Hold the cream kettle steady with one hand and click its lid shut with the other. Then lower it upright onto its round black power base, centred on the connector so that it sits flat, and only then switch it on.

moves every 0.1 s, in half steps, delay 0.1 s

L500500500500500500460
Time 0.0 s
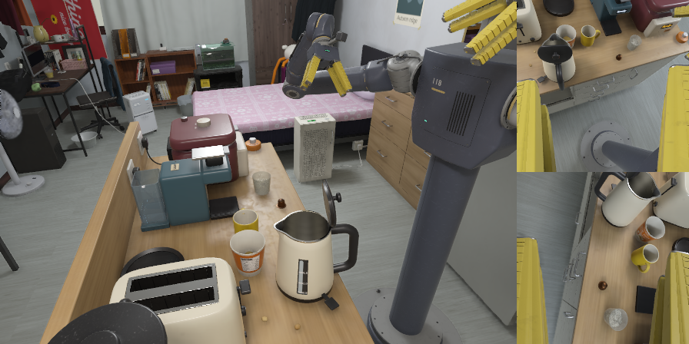C531 R549578496500567425407472476110e536601598 L595531418427563526511473596110e636542331

R497500491501502498500 L492512495499504502460
R494502477501508498500 L479530484498508503460
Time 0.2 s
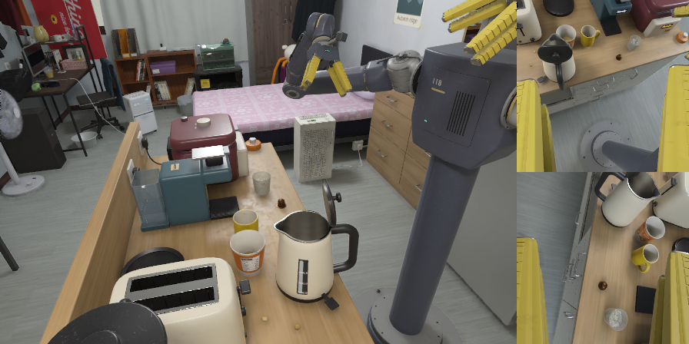C531 R549578496499567425407472476110e536601598 L595531418427563526511473596110e636542331

R488502456502512497500 L465554470498514506500
R486502441502516494500 L456572462499518509460
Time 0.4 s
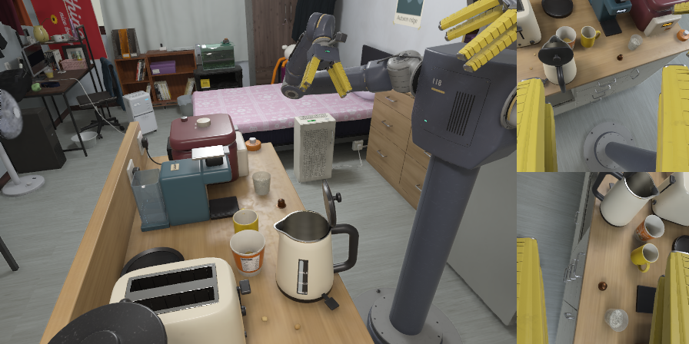C531 R548578493497567426406473479110e534601595 L592535416427562528515474596097e637546329

R483504430503520492500 L447584456499520509464
R485508424503524492500 L446588455496520509500
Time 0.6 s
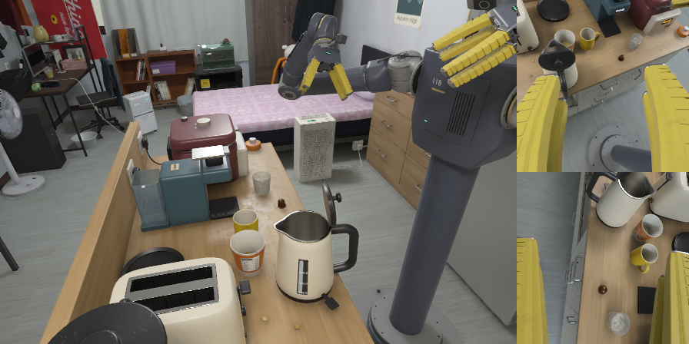C531 R546579484494568427404477486110e528598585 L586545410427559534524476594065e641564324

R489508421503524492500 L451592459496520509500
R493510422502524494500 L456596462498520511500
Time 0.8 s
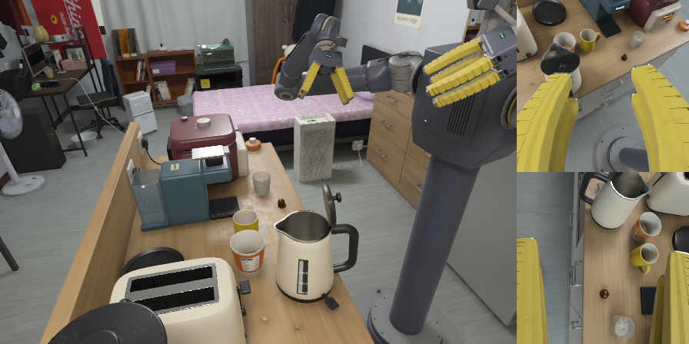C531 R545579478491569428402479493110e526597581 L581552407428558538530478593056e643571323

R499514421502524494500e466484405 L460600467499518509500
R505518422503524492500 L465604473497518508500
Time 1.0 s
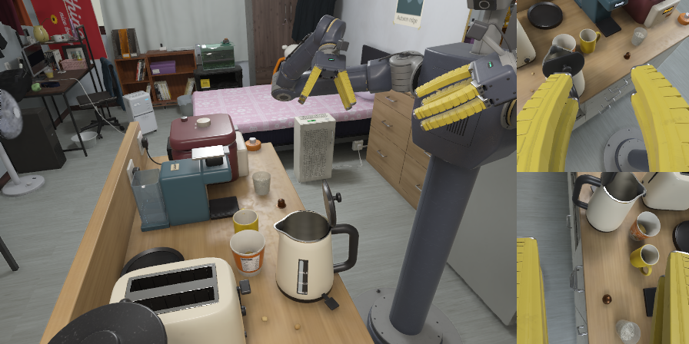C531 R545580470486570430402482501110e522595571 L577563403429556543538479590056e649583321

R508520422504526491500 L474608478497518508500e561598506
R511522424503526492500 L482612484497518508500
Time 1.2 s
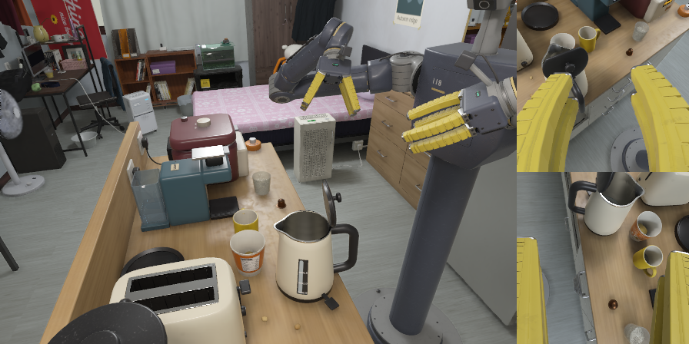C531 R545582461483571432402485510110e519593561 L573574400430554547544481588056e655594321

R513524425503526492500 L489614491496518509500
R513524428503526492500 L496614500496518509500
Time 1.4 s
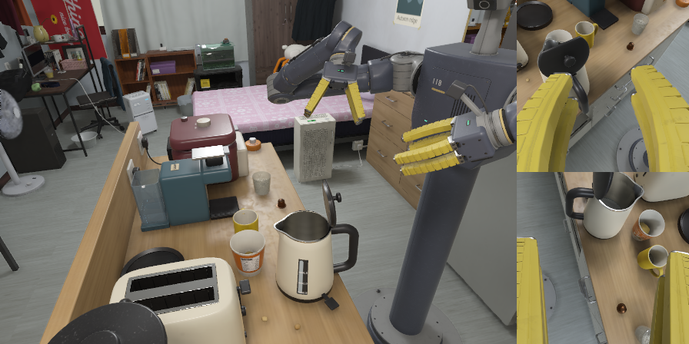C531 R547586451477573436403489521110e516590546 L572589398433552552553484584056e665608323

R512520427503524492500 L499612502497518508500
R508520424503524492500e497456420 L497612501497520508500
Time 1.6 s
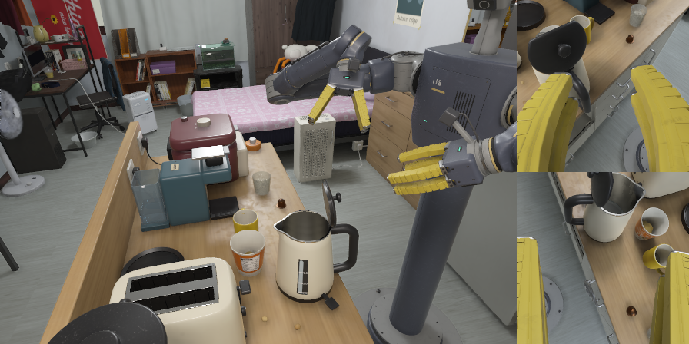C531 R548588443474575439405491530110e515587536 L572600399435551556559487580056e672615325

R505520422504526491500e499440428 L489612495496520509500
R502516423503526492500e502436430 L482612488496520509500
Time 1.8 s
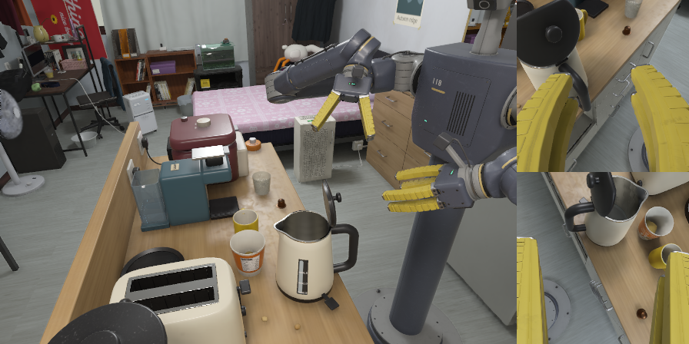C531 R549590437471576442407493536110e515584532 L571609399437550560564489576056e674618326

R501516422503524492500e507440431 L476608482497520508500
R499516423503524492500e511442431 L473604480497520508500
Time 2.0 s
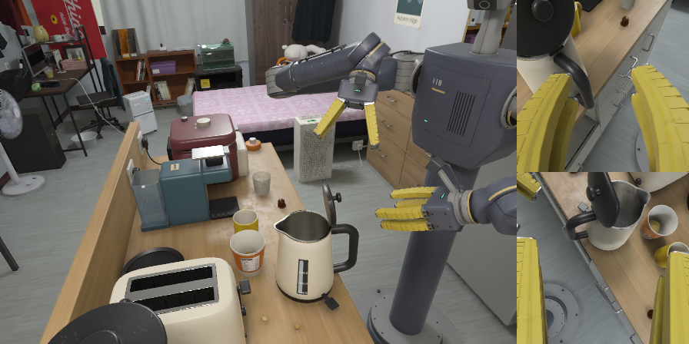C531 R549591429468578446411495545110e516578525 L569621397440548564569492572056e678623328

R499514428503522492500e515444433 L474600478496518509500
R500512431503522492500e519446438 L474596478496518509500
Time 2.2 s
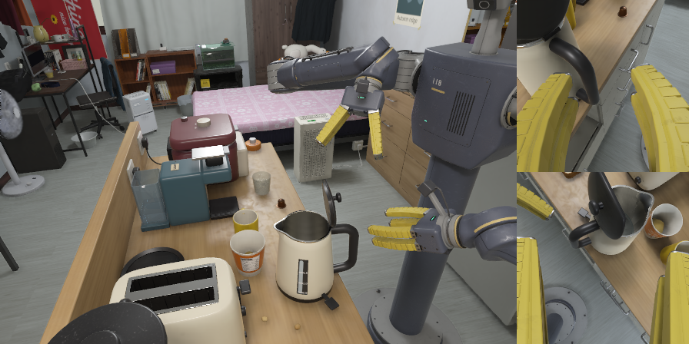C531 R549593421466579450415497553110e517571517 L566632395443547568575495566056e678628330

R500510441503518492500e518452447 L478580483497516508500
R500510452502514494500e517460459 L483558486497510505500
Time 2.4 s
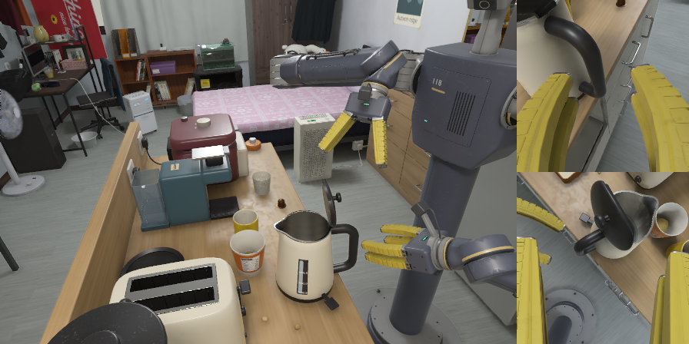C531 R549595414464581454420498559110e519566510 L563642393446545571579498561056e678632333

R501506469500508496500e511474476 L491534492496506502500
R500502488498504499500 L495514497
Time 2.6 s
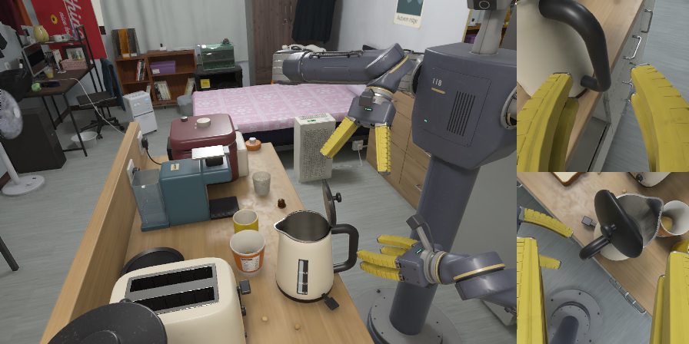C531 R549596409463582456423499563110e521560504 L562648391448545573581500558056e676635334

hold
hold
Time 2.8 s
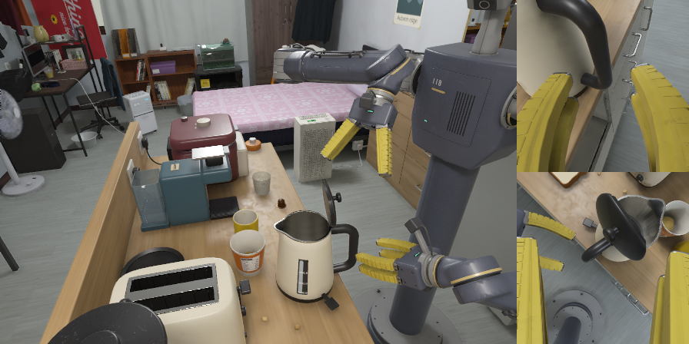C531 R549596409463582456423500564110e521560504 L561648391449545573582500558056e676635334

R501500498501500498460 L500500500
R499502490504500498460 L496508507
